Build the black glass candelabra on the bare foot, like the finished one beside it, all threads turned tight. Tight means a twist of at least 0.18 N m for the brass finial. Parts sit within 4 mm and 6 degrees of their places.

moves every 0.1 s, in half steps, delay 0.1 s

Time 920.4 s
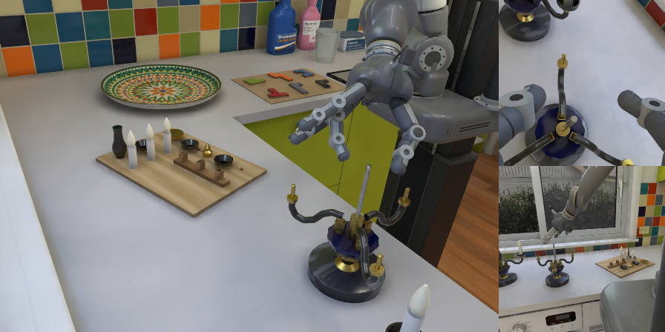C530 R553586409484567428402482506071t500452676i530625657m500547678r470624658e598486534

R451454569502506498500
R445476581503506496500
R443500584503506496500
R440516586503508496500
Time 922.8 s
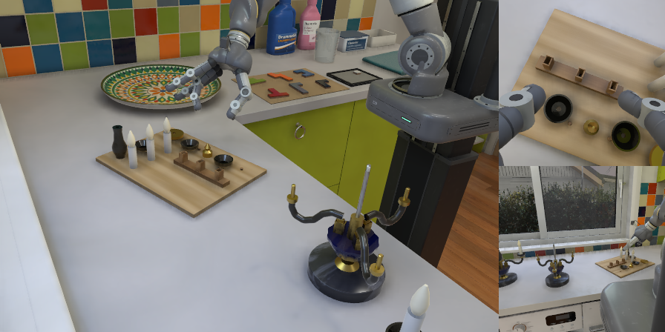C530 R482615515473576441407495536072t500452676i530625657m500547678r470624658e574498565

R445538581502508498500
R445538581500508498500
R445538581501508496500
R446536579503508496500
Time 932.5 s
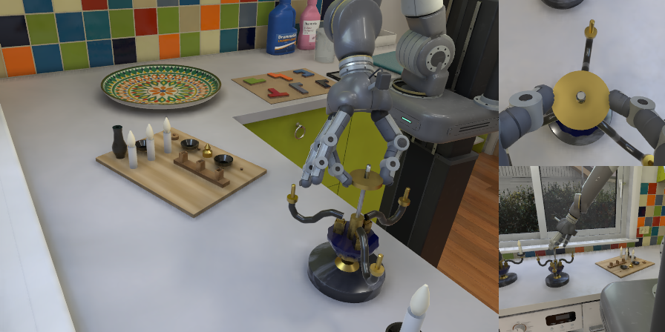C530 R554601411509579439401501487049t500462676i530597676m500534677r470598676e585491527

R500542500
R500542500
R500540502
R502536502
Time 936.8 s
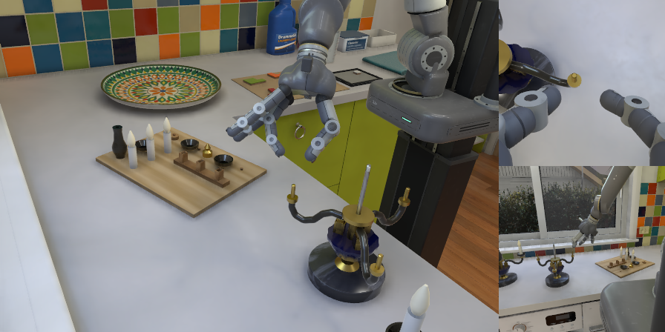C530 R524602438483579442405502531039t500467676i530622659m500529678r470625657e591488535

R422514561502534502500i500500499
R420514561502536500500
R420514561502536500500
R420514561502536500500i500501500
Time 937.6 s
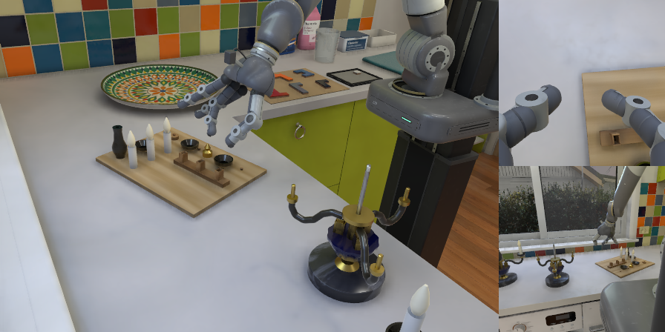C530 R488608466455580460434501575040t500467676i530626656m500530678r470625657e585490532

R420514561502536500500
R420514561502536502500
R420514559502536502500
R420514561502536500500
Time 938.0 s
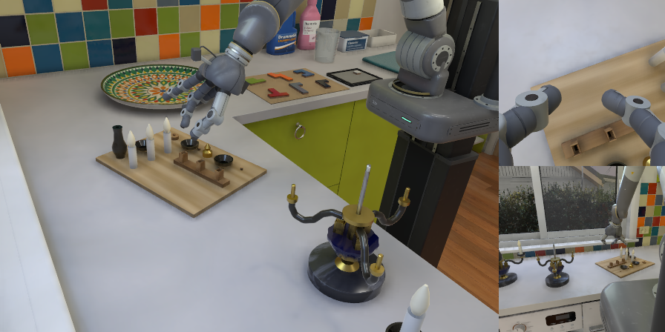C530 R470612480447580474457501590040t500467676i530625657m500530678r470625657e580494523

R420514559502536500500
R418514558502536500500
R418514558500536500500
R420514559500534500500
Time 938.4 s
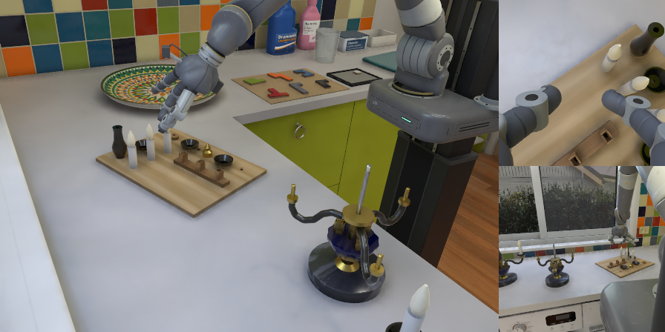C530 R452615494442581490483500599040t500467676i530625657m500530678r470625657e572502511

R423514557502532500500
R432512548502530502500
R443512540502526502500
R459518530502518500500
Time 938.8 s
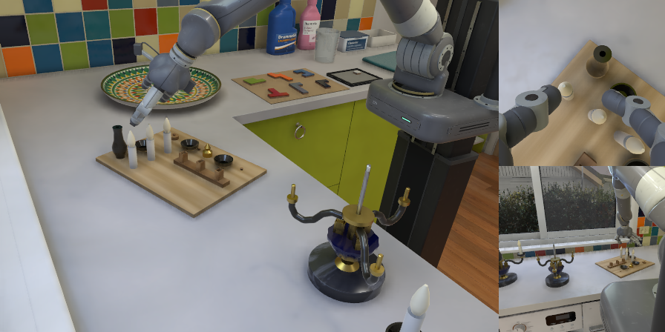C530 R435618506442581504508501600040t500467676i530625657m500530678r470625657e563515501

R473524520502512500500
R486526512
R495522505500502502500
R500512502
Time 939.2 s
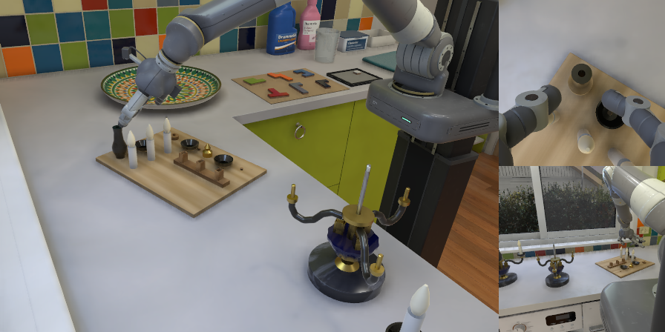C530 R428622511443581511518499598040t500467676i530625657m500530678r470625657e557524497

hold
hold
hold
R492510501
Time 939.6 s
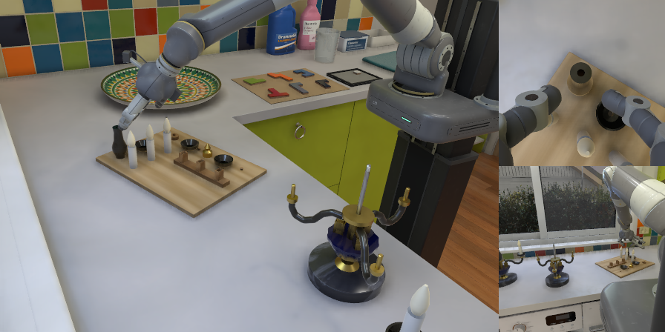C530 R428624511442581511518500598040t500467676i530625657m500530678r470625657e556524497

R483520504
R479530505
R477532503
R477530503
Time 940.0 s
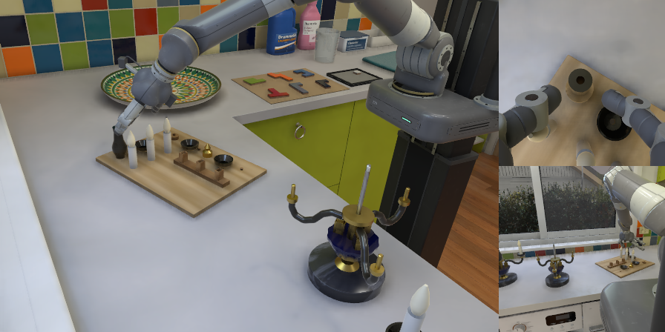C530 R425629512442581511518500598040t500467676i530625657m500530678r470625657e553528498

R479528505
R485522504
R491512503t500505500m500496500
R496506501t500513500m500488500
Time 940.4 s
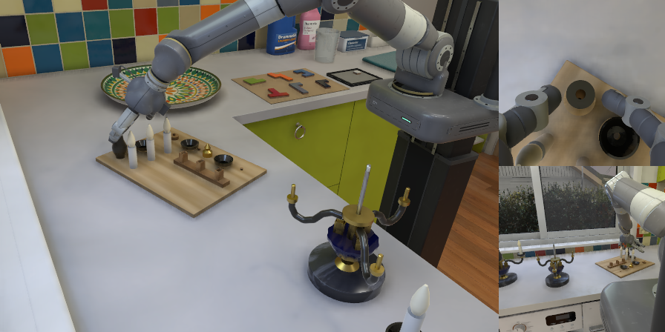C530 R420634513442581511518500598040t500467676i530625657m500530678r470625657e549534498

Rm500488500
Rt500503499i500499500m500496499
Rt500508497i500497503m500489496r500497503
Rt500512495i500494505m500482492r500493506
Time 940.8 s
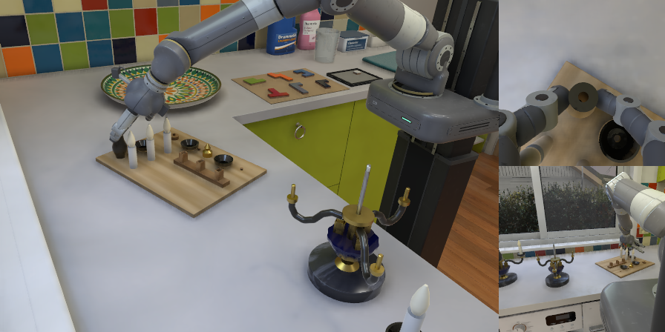C530 R420635513442581511518500598022t500476676i530623658m500522678r470625657e548534499

Rt500515495i500492506m500479492r500491508
Ri500491507r500492507
Ri500492506r500492506
Ri500492505m500480492r500492506
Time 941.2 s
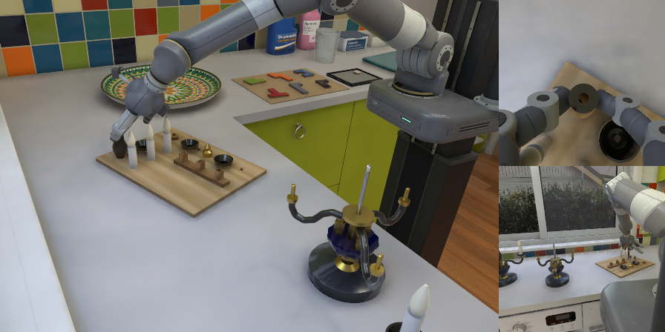C530 R420635513442581511518500598018t500479675i530614666m500520677r470616665e548534499

Ri500492505r500494504
R500496500i500493504r500494504
R500484500i500492505r500497502
R500466500i500493504r500497502
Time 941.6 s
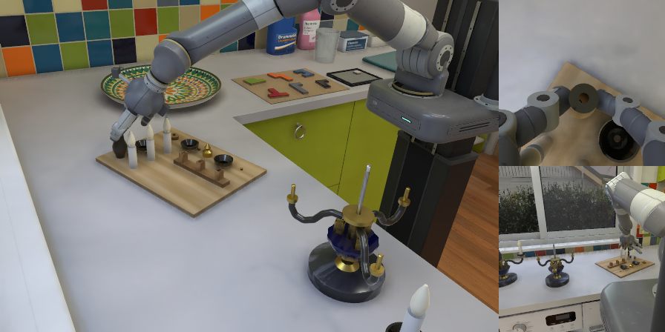C530 R420634513442581511518500598018t500479675i530605671m500520677r470608670e548534499

R500450500
R502436500
R504418499
R507406495500498500500i500498501
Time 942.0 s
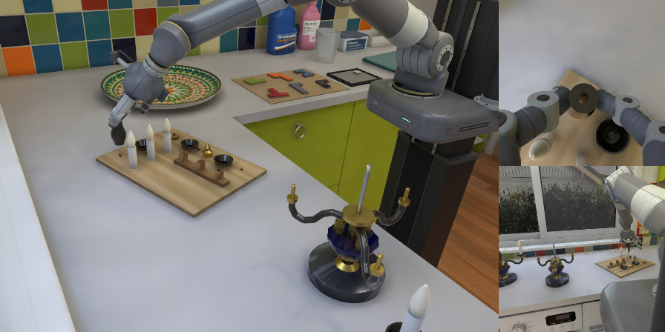C530 R420622513442581511518500598018t500479675i530600675m500520677r470606672e551530499

R520416485500494500500e532450513
R536434473500488498500e541446512
R554452462500482498500e551442508
R568464450500480500500e561436509
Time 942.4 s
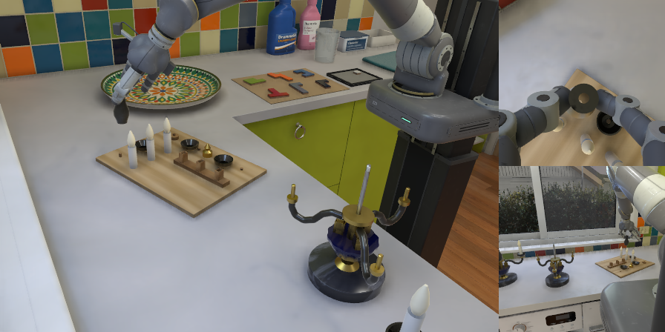C530 R426606509442581507511500599018t500479675i530598675m500520677r470606672e558519501

R580470441500476500500
R582470440500474498500
R582470442500476498500
R582470442500476498500
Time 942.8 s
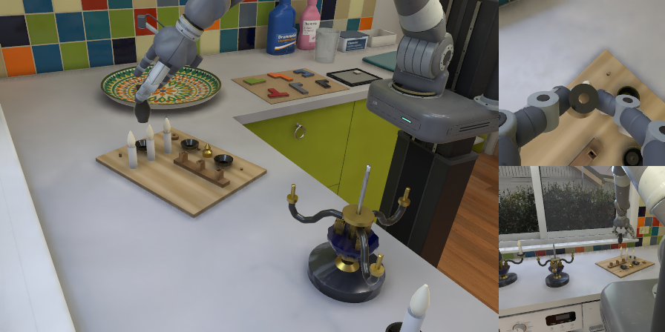C530 R443599496441581496493500600018t500479675i530598675m500520677r470606672e573505504

R582470440500474498500
R580470441500474498500
R580470441498474500500
R582470440498474500500
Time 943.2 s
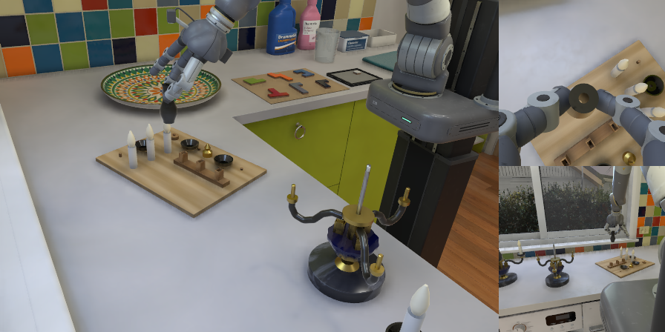C530 R461592482443581485474500596018t500479675i530598675m500520677r470606672e587495510

R582470440500474498500
R580470439500476498500
R580472439500476498500
R582470440500474498500
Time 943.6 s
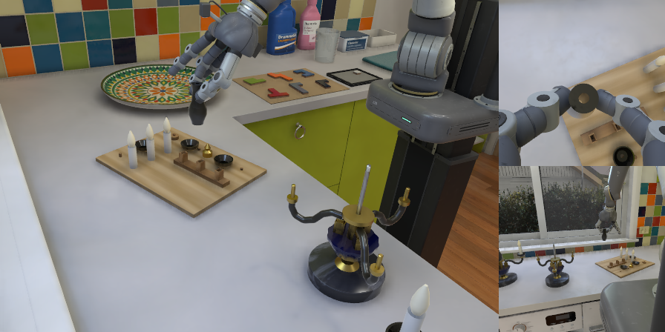C530 R479586468447581474456500590018t500479675i530598675m500520677r470606672e598488518

R582470442500474498500
R580470441500474498500
R580470439498474498500
R580470439498474500500
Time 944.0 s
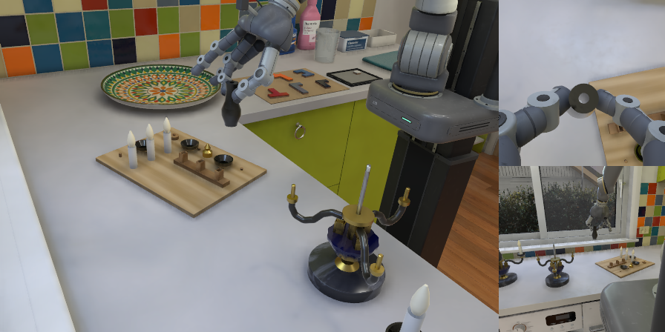C530 R498579455453581464439500579018t500479675i530598675m500520677r470606672e607485525

R580470439500474500500
R580470441500474498500
R580470439500474498500
R580470441500476498500
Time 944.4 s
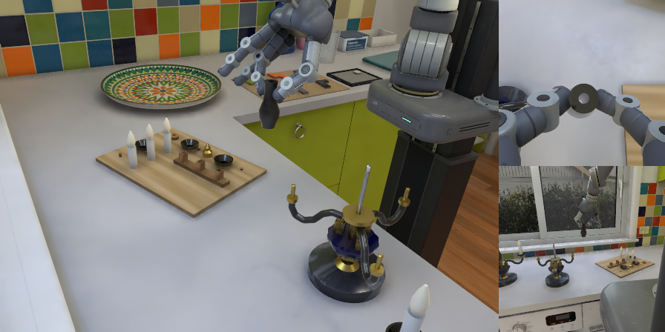C530 R516573441461581456425500566018t500479675i530598675m500520677r470606672e613483532

R580470439500474498500
R580468439498474500500
R580470439498474500500
R580472441500474498500
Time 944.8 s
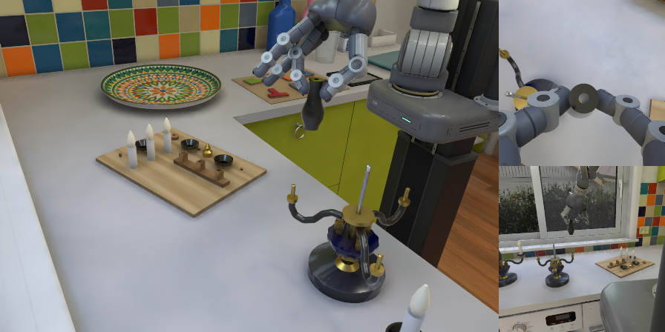C530 R534566428471581449413500550018t500479675i530598675m500520677r470606672e616483535

R573472442500476498500
R567478447498478500500
R555496460498482500500
R543512470500486500500
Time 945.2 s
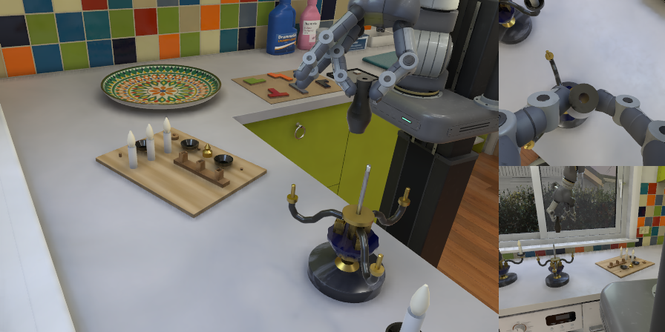C530 R550562415480581445406500534018t500479675i530598675m500520677r470606672e617483534

R527534480500492500500
R516548488498494498500
R507542495
R500528500500500500500
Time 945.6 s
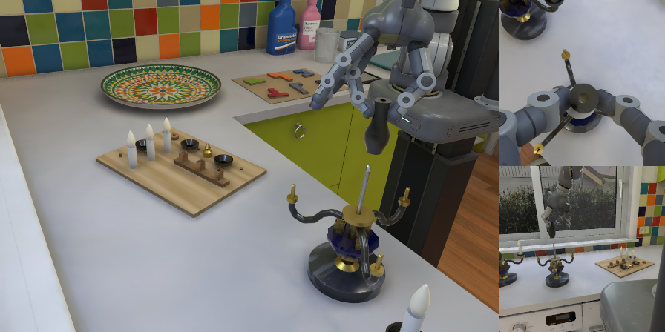C530 R555570411484581444404501528018t500479675i530598675m500520677r470606672e616483531

R500514502
hold
R500498502
hold
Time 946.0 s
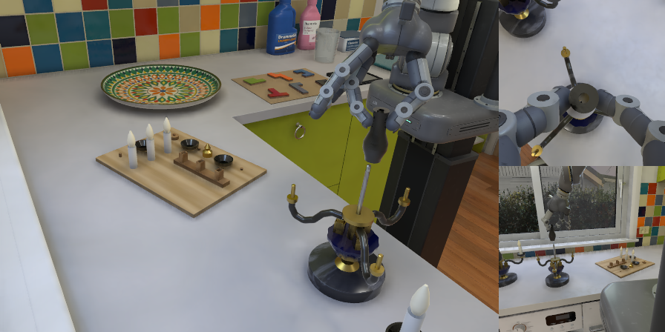C530 R555572411484581444404500528018t500479675i530598675m500520677r470606672e616483529

hold
hold
R500502500500500502500
R500504500499500504500
R500506500499500504500
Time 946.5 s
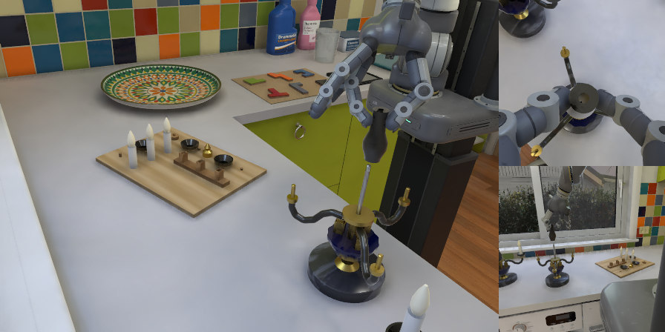C530 R555572411483581444404500528018t500479675i530598675m500520677r470606672e616483530

R500508498501500504500
R500510500
R500508500500500502500
R500508500
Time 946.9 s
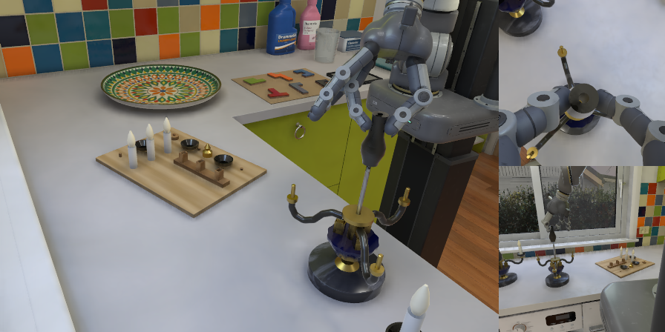C530 R555574411481581444404497528018t500479675i530598675m500520677r470606672e616483529

R500508500
R500510502
R500508500
R500508500
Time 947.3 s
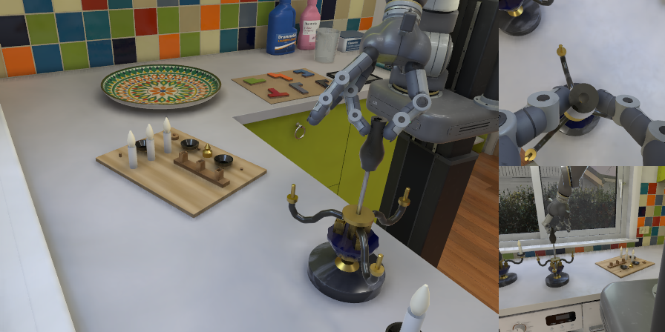C530 R555577411481581444404497528018t500479675i530598675m500520677r470606672e615483528

R500508502
hold
R500502500
hold
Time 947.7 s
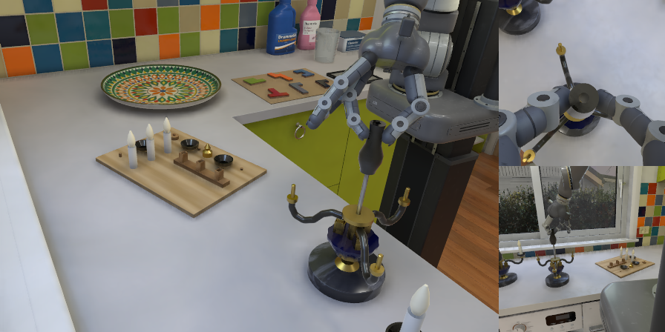C530 R555578411481581444404497528018t500479675i530598675m500520677r470606672e615483528

hold
R500516500
R500532502
R502550502
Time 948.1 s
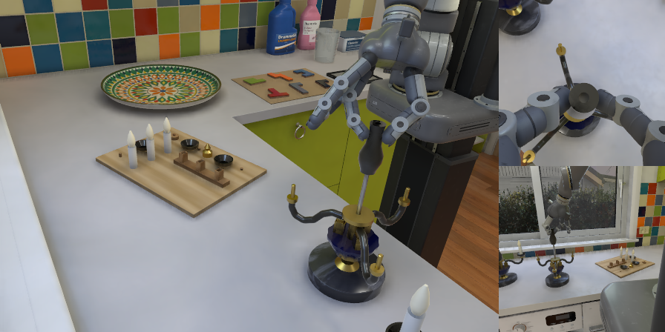C530 R555578411480580444404497528017t500479675i530598675m500520677r470606672e615483528

R500562500
R498548498
R501542504
R500540502
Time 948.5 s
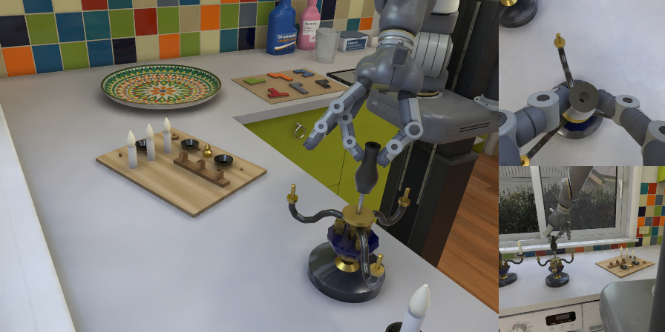C530 R555590411481581444404497528018t500479675i530598675m500520677r470606672e613485523

R500538500
R500528500
R500518502
R500514502
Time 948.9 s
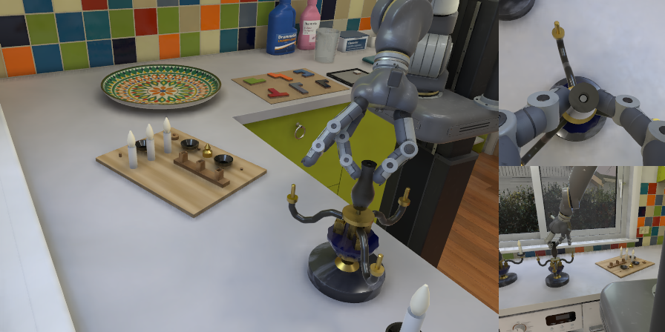C530 R555598411481581444404497528018t500479675i530598675m500520677r470606672e611486519

R500514500
R500508500
hold
hold
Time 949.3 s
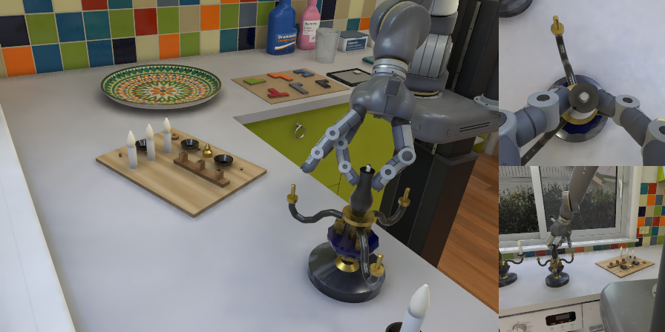C530 R555601411481581444404497528018t500479675i530598675m500520677r470606672e610486518

hold
hold
Rt500507498m500490497
Rt500499500m500499500
R500500500t500498500m500501500
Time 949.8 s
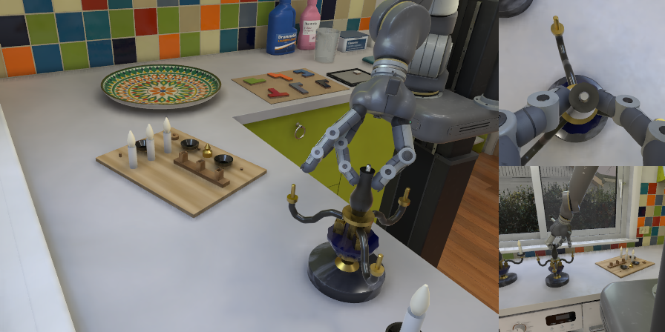C530 R555600411481581444404497528018t500479675i530598675m500520677r470606672e610486518

Rt500497500m500502500
Rt500497500m500504500
R502498502t500492500i500508496m500508500r500505496
R503488509t500492500i500515491r500510493
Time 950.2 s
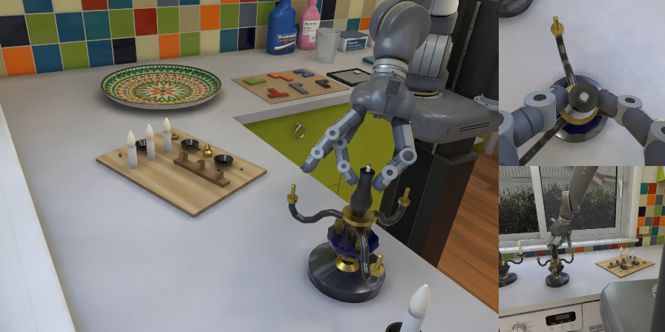C530 R555600411481581444404497528025t500475676i530598675m500523678r470606672e610486518

R504478515i500516490m500506500r500515489
R507472521i500513491r500513490
R507470523i500512491r500509492
R505476519t500499500i500510492r500505495
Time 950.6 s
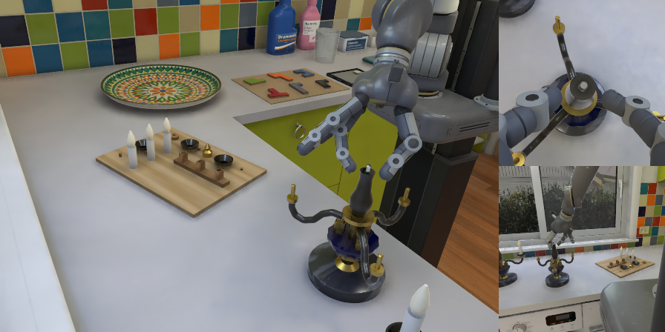C530 R556595415480580444404497528039t500468676i530615665m500530678r470620661e612485522

R504484513i500507494
R501492504i500504496
Rr500505496
R498500500i500504496
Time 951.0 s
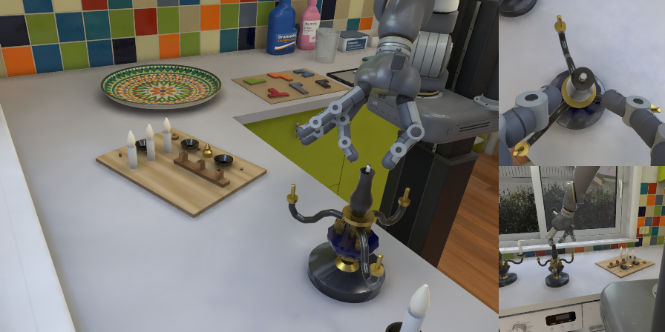C530 R557592417481580444404497528040t500468676i530622660m500530678r470619662e614484527

Ri500503497
R497500504502498500500t500499500m500501500r500504496
R490504515502494498500
R478510527504488499500i500503497
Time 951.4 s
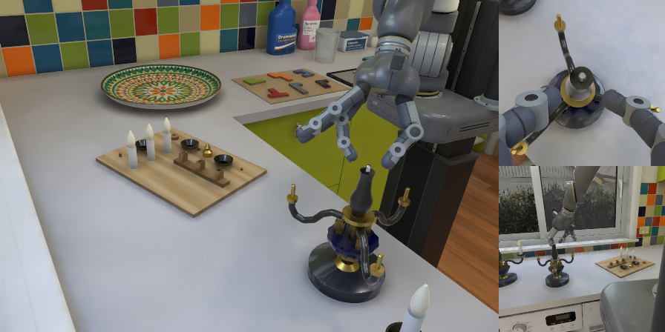C530 R556592417481581444404496527040t500467676i530620661m500531678r470622659e614484527

R463516545508478499500t500499500r500504496
R455520558510472498500i500503497
R447524567511470496500i500503497
R443526572512466498500i500503497
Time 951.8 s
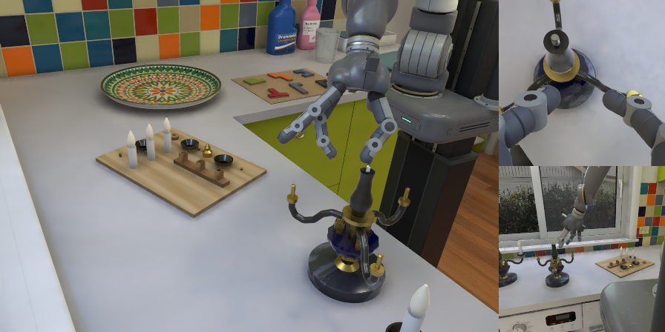C530 R548596428492585447401497510041t500466676i530619662m500531678r470621660e611484526

R438526574514464500500i500506494
R440528574514464500500e460514472
R440528574514466500500
R441526572514466502500
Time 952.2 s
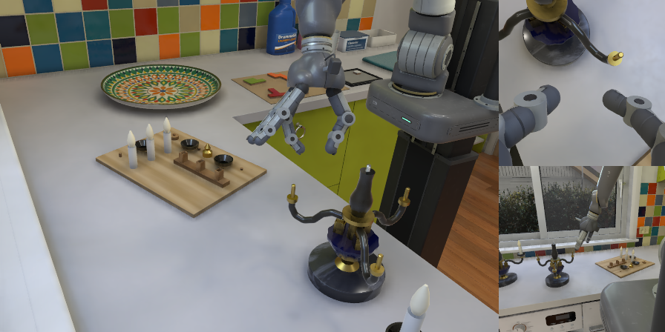C530 R535602445505589455401497483042t500466676i530619662m500531678r470621660e602486522

R440526574514464504500
R442528574514464504500
R443528572514466504500
R443526572513466506500
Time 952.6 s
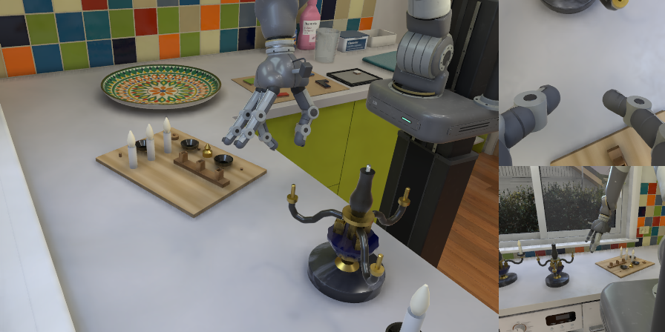C530 R523609461514593467410498457042t500466676i530619662m500531678r470621660e591491518

R442526574513466508500
R442528574513466508500
R443528572511466508500
R443528572511466510500
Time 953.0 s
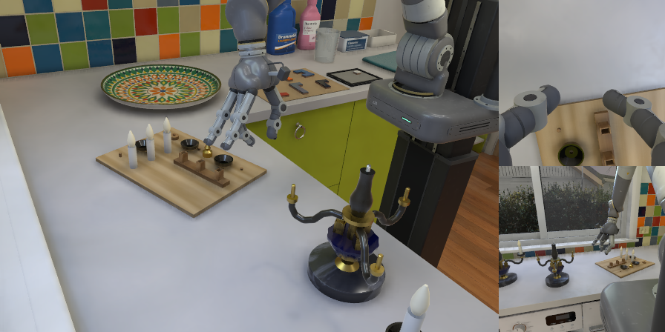C530 R510615478516597480424499435042t500466676i530619662m500531678r470621660e581495516

R444526574511466510500
R444526574511466510500
R442528574510466512500
R445528573508466513500
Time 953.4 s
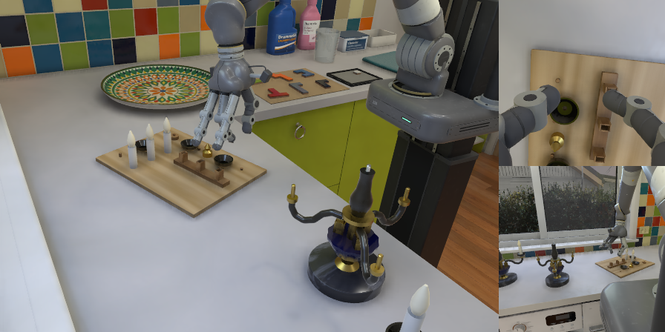C530 R497621495513599491444499417042t500466676i530619662m500531678r470621660e572500517

R446526573506466513500e472516508
R446526573506466513500
R450522565506470511500
R459520557504474511500
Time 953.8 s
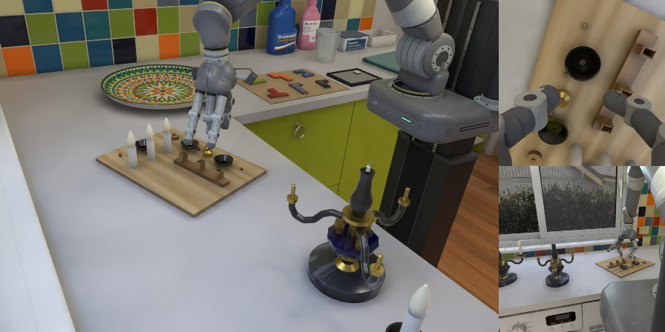C530 R485627511506600498468500405042t500466676i530619662m500531678r470621660e565504520

R469522542503480509500
R479526529503486507500
R487528516501492504500
R495526505
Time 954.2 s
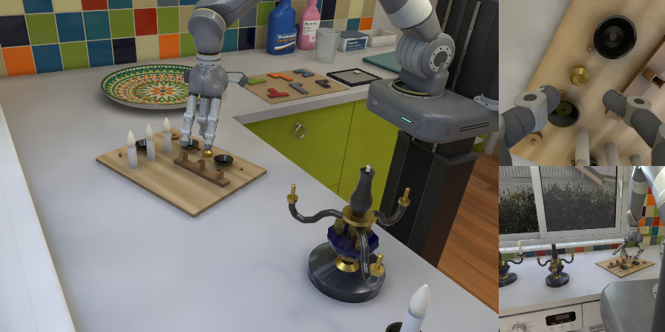C530 R478632519501600500482500402042t500466676i530619662m500531678r470621660e560507523

R500516502
hold
hold
hold
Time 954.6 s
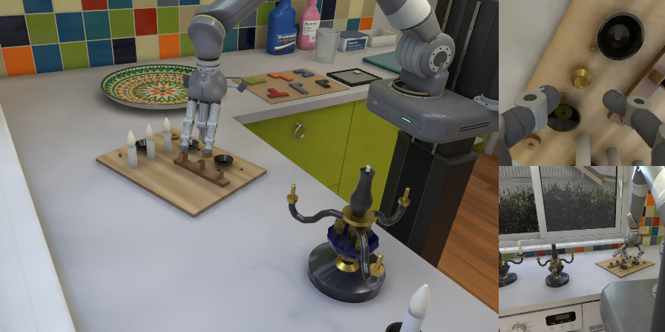C530 R478635520501600500482500402042t500466676i530619662m500531678r470621660e558509523

hold
R500512500
R498526500500500502500
R498536502
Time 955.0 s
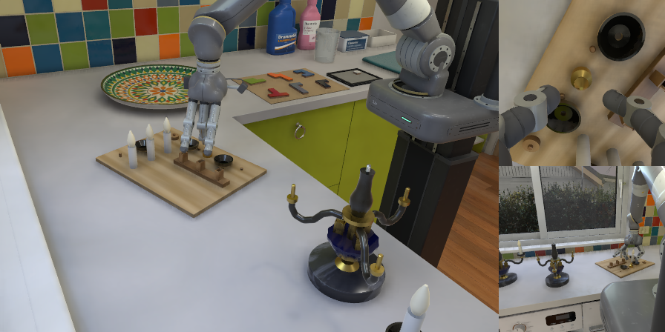C530 R478637520500600500482500402042t500466676i530619662m500531678r470621660e558509523

R498540502
R498540500
R500536500
R500526500
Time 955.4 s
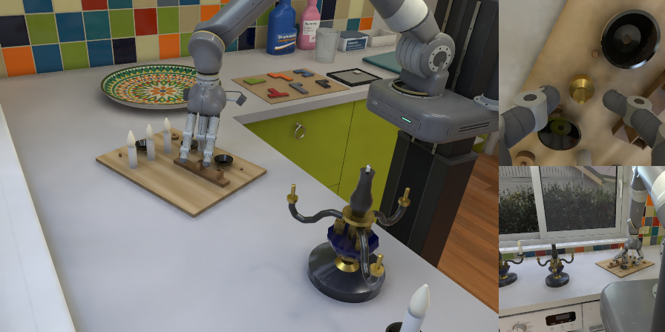C530 R478645520500600500482500402042t500466676i530619662m500531678r470621660e554513523

R500516500t500504500m500496500r500503497
R500508500t500512500m500489500
R500504500m500489500
Rt500503499i500505495m500497499
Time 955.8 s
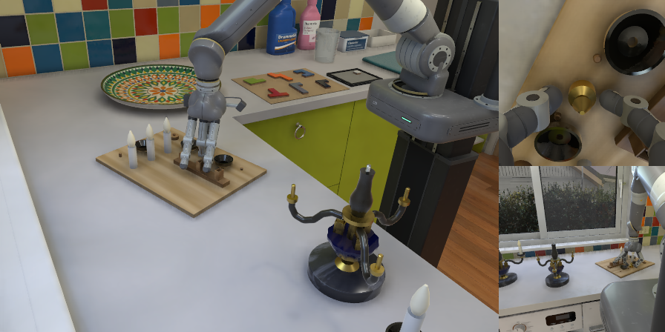C530 R478648520500600500482500402031t500471676i530619662m500525678r470621661e552515523

Rt500505498i500503497m500493497r500501499
Rt500508497i500499501m500489496r500497502
Rt500509497i500495504m500487496r500494505
Rt500509498i500494504r500493505
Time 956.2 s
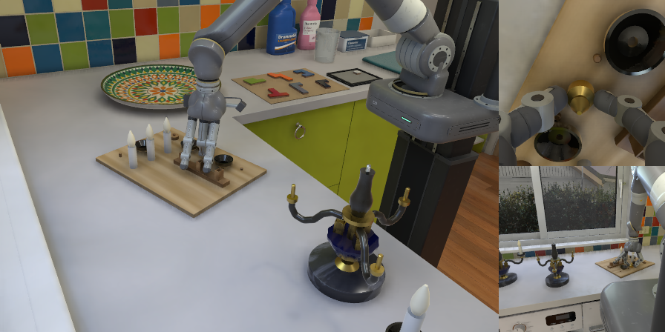C530 R478649520500600500482500402024t500474675i530617664m500521677r470616664e552515523

Rt500510498i500494505r500495503
Rt500510497i500494504r500496503
Ri500492505r500494504
R500500500m500488497r500493504
